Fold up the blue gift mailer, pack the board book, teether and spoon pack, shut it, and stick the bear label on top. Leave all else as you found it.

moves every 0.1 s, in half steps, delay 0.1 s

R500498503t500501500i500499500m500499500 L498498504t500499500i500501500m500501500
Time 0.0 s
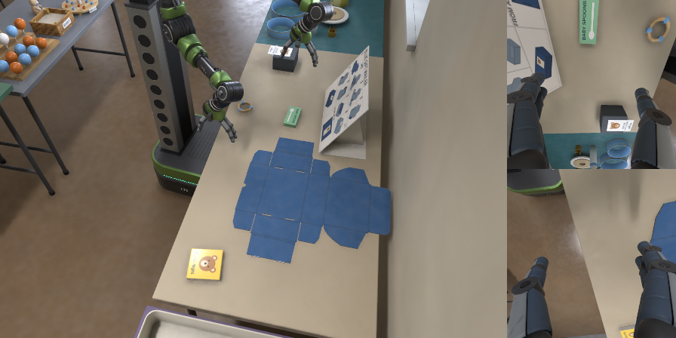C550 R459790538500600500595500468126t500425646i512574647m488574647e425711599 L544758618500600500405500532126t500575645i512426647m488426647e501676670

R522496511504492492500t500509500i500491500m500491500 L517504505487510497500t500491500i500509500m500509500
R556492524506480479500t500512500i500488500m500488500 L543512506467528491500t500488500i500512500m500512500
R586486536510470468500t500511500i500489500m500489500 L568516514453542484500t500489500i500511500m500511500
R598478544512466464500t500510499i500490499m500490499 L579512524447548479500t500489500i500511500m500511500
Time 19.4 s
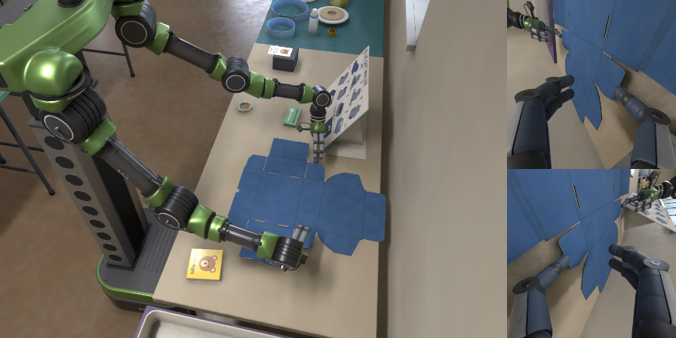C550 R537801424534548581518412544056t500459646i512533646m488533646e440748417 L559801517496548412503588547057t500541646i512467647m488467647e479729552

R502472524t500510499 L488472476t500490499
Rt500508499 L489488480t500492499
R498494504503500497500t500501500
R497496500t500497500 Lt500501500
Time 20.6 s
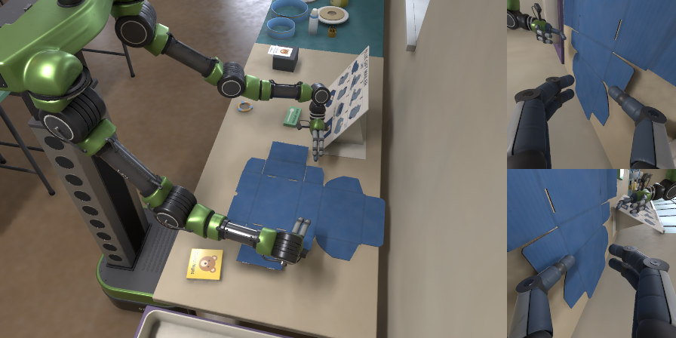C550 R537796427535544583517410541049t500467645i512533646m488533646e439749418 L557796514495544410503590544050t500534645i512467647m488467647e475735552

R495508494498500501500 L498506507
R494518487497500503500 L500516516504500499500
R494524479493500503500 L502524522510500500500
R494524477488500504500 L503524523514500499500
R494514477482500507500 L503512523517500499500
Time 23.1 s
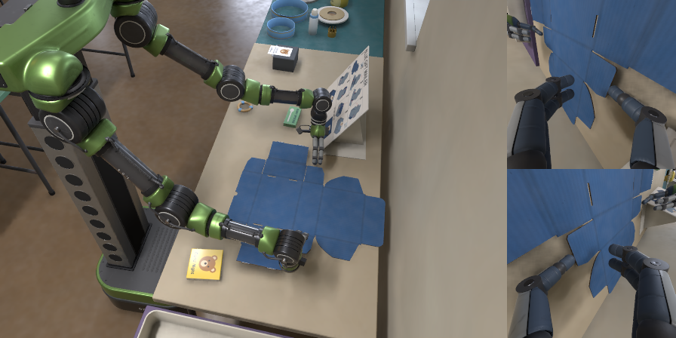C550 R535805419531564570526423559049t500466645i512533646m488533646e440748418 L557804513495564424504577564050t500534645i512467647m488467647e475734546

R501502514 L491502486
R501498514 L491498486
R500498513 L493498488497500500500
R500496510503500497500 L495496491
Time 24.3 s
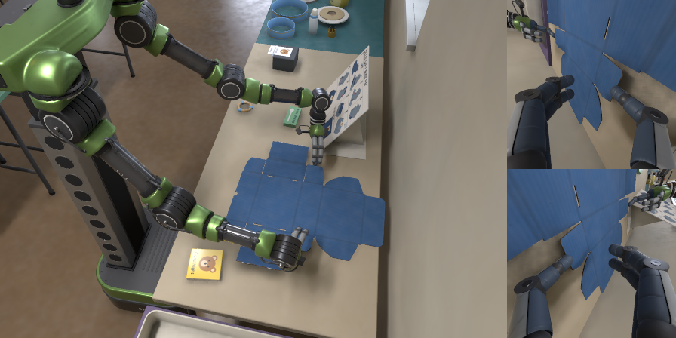C550 R535801421534553577521415549052t500464645i512533646m488533646e439749418 L557800511495553416503585553052t500537646i512467647m488467647e475734548

R502466522 L491468479t500494500
Rt500504501 L492480483
hold
Rt500500501
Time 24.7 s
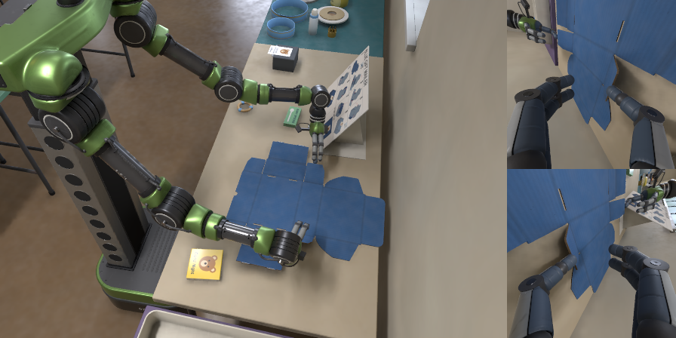C550 R535796423535551578520414547046t500470645i512533646m488533646e438749418 L556796509495551414503586551046t500531645i512467647m488467647e473737548

Rt500498500 Lt500501500
Lt500502500
R501492514t500496500 L494492487496500501500t500503501
R505476529504500499500t500496501 L490476472t500503501
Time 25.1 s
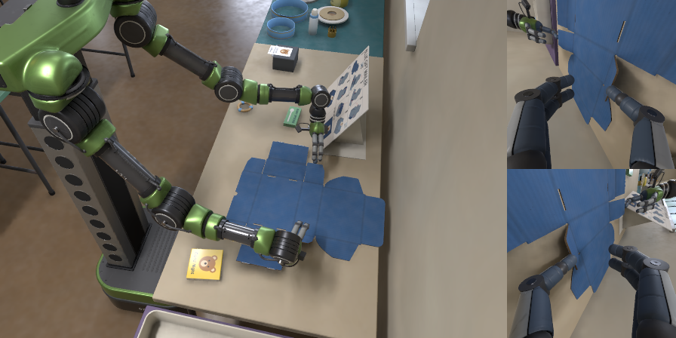C550 R535795423535551579520414547046t500469645i512533646m488533646e438749418 L556795509495551414503586551047t500531645i512467647m488467647e473737548

R509464546513500494500 L485464453486500501500t500503501
R511466561527498489500t500497501 L479466440473500501500t500504501
R514480571531498488500t500496501 L479480430466502502500
R516498580525500490500t500495500 L478498422471500503500t500505500
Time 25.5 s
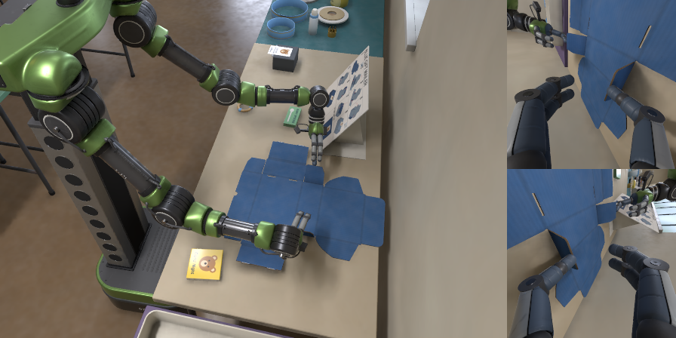C550 R537790429537545582517410541047t500468646i512533646m488533646e438750420 L554790502495545411503589545048t500532646i512467647m488467647e471739546

R517514581t500497500 L479514420486500501500
R514532578500500500500 L476532422502500499500
R513546567490500503500 L480546437512500498500
R511554548485500507500 L485554453514500499500t500500499
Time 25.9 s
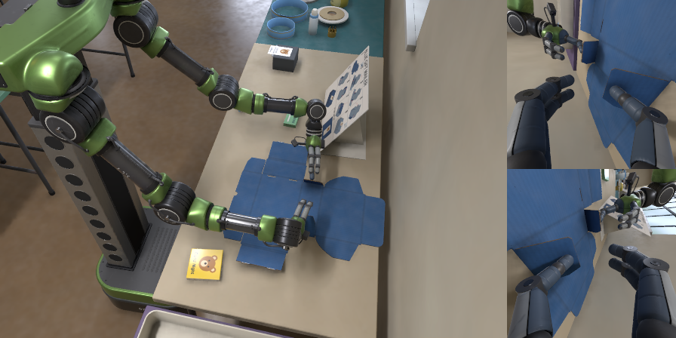C550 R540792444538535586514406532051t500464646i512533646m488533646e438751424 L551792488494535407502594535052t500536646i512467647m488467647e469741542

R505550529485500507500t500501500 L492550471514500499500t500499500
R503540513487500506500 L496540485514500499500
R499526506 L497526497
L497512500
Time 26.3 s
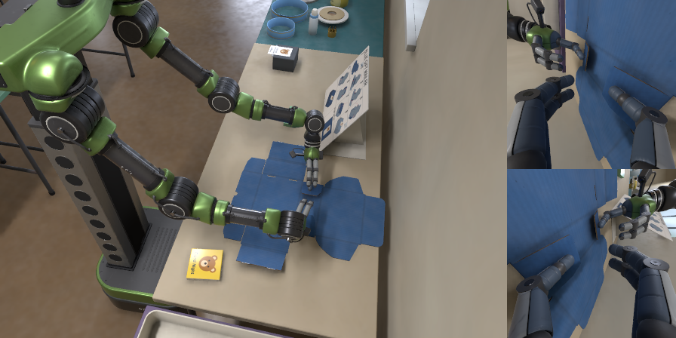C550 R542802450536544582517410541050t500466646i512533646m488533646e440750428 L549802481494544410502590544050t500534645i512467647m488467647e469741537

R496488495503500497500 L497488505497500500500
R494458487511500494500 L499456514487500500500
R488432463519500492500 L505430537478500502500
R480416434525500490500 L513416567473500501500
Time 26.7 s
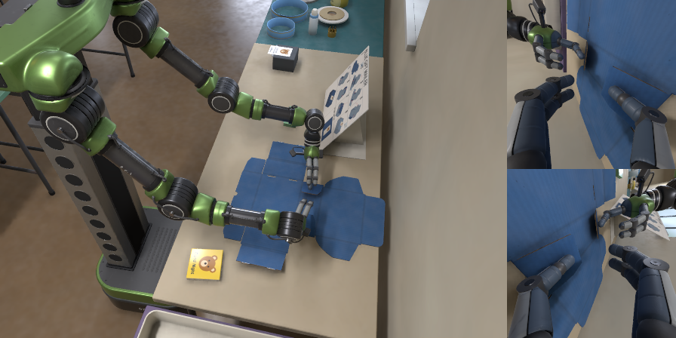C550 R542800450536542583516409539050t500466646i512533646m488533646e440750427 L549801482494543410503591542050t500534645i512467647m488467647e468741538

R473424406522500490500 L520424595476500502500
R469446391518500491500 L524444612480500501500
R473470406512500496500 L518468596487500500500
R484486446 L510486556493500501500
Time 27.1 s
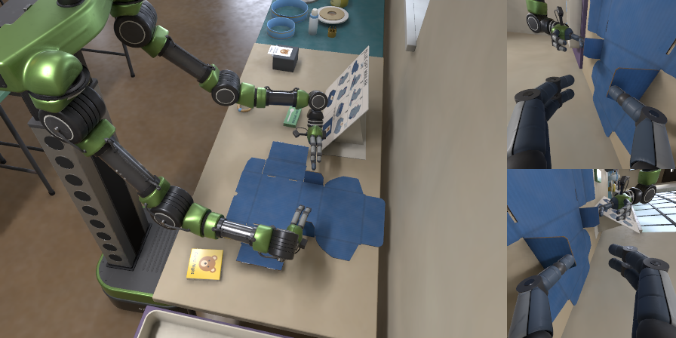C550 R537787432539528588511404526050t500466646i512533646m488533646e436751420 L554787499494528404501596528050t500534645i512467647m488467647e470740547

hold
L498496504
R497498500
hold
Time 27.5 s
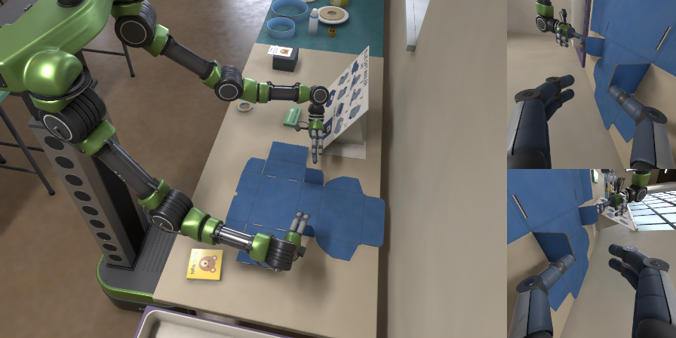C550 R536786428539526588510403524050t500466646i512533646m488533646e436750416 L555786504494526404501597526050t500534645i512467647m488467647e472738550

hold
R456510502491500502500 L460510517509502498500
R413520504484498505500 L421520536519502498500
R381526506479500509500 L391528550523502497500
R374524507478500510500 L385524552523500497500
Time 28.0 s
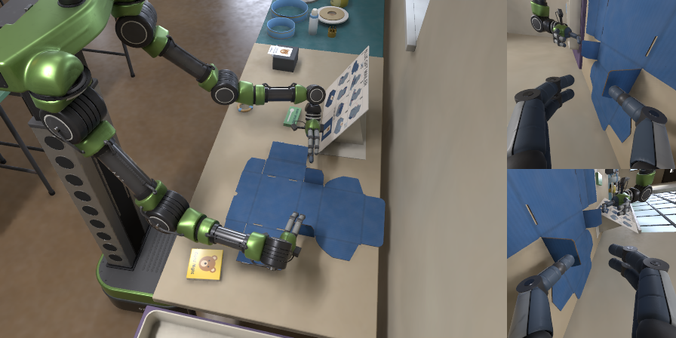C550 R530788428538531587512405528050t500466646i512533646m488533646e430755419 L549788507493531405502595531050t500534645i512467647m488467647e466745551

R374528507478502510500 L385526549524500498500
R379530506478504510500 L387526548526498500500
R379530506478506510500 L390528548526496500500
R379530506478506510500 L388528549526494500500
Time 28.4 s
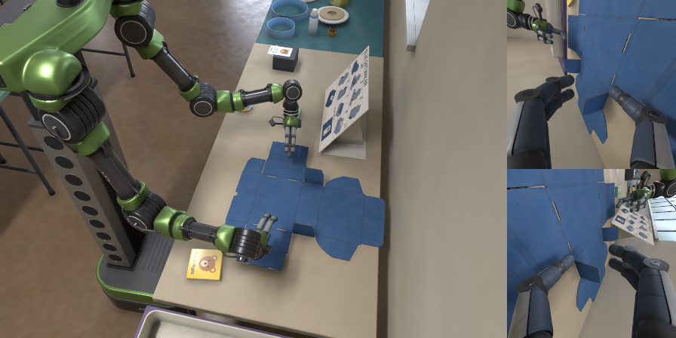C550 R507793429537545581518411541050t500466646i512533646m488533646e411764426 L528793516495546411503589546050t500534645i512467647m488467647e445759551

R377530507479506512500 L388528549526492500500
R384528506479506512500 L394526547523492500500
R418518504 L428518532516494500500
R461508503493502503500 L466510515
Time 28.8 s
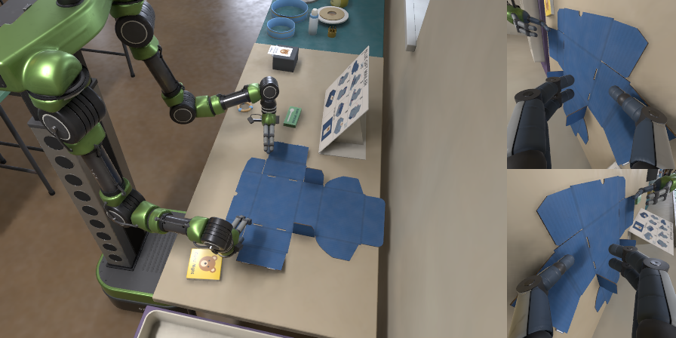C550 R485799430537559572527419552050t500466646i512533646m488533646e392769434 L508798525499559419501581559050t500534645i512467647m488467647e424767550

hold
hold
hold
hold
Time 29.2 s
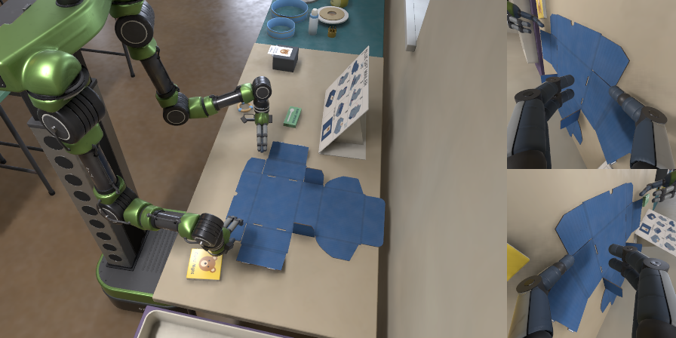C550 R481800430537562569528421555050t500466646i512533646m488533646e388769436 L505800527500562421500579562050t500534645i512467647m488467647e420768550

R497498500
R497510503498500501500 L496508498503500500500
R499528508494500505500 L494530492507500499500
R502540512491500505500 L493542488512500498500
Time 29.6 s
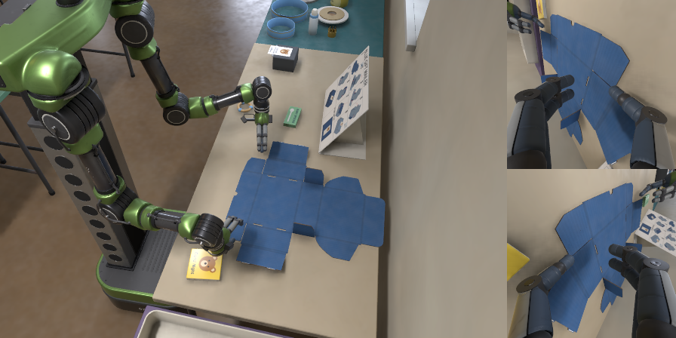C550 R480801430537562569528421555050t500466646i512533646m488533646e388769436 L504800527500562422500578562050t500534645i512467647m488467647e420768550

R502536512491500505500 L493538488510500500500
R499524511 L496524488
R500510513 L494510487503498500500
R501504514t500499500 L494504487
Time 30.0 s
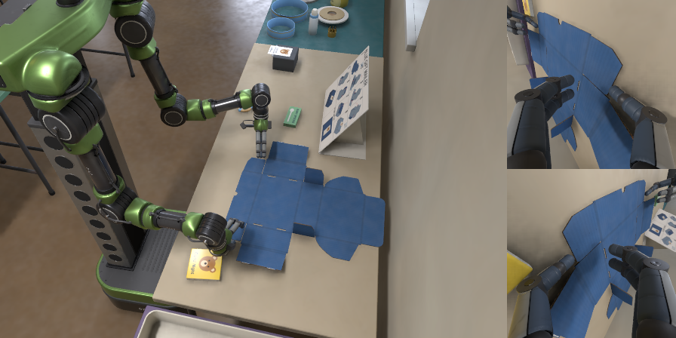C550 R481807432535566566531425559049t500466646i512533646m488533646e388769437 L503807525500566425500575566050t500534645i512467647m488467647e418768549

R501502514502500499500 L494502487497500500500
R502502512506500498500 L497500490493500501500
R499500508512500496500 L497500493487500500500
R498496507515500493500 L496498495484500500500
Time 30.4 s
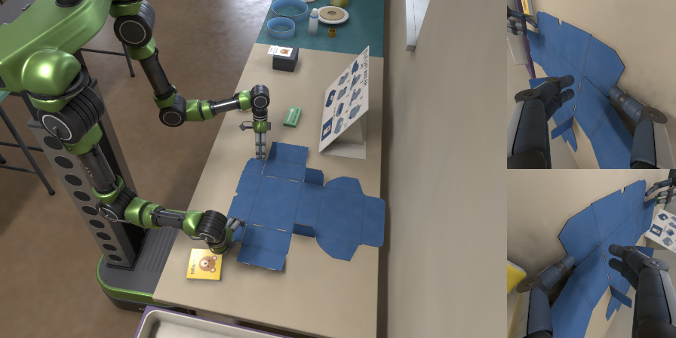C550 R481807433535566566530425559049t500466645i512533646m488533646e387769437 L503807524501566425500575566050t500534645i512467647m488467647e417768549

R497490505517500492500 L495492497482500499500
R497484503521500491500 L496486498477500500500
R494480499526500487500 L496480501470500501500t500497501
R494476499527500486500t500505500 L496474501469500500500t500494501
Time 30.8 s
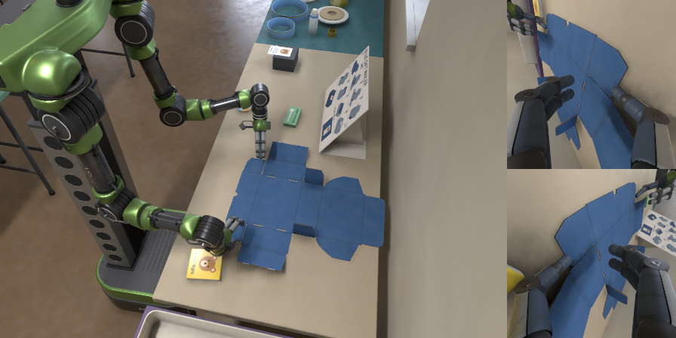C550 R481805433538559571527419552055t500461646i512533646m488533646e386770437 L503805524501559419500581559055t500539646i512467647m488467647e417768549

R495470504526500487500t500507500 L494468499472500500500t500492500
R497464513519500492500t500508500 L492464491480500501500t500490500
R501460520t500509500 L492460481t500489499
R503468523t500508500 L491466476t500489499
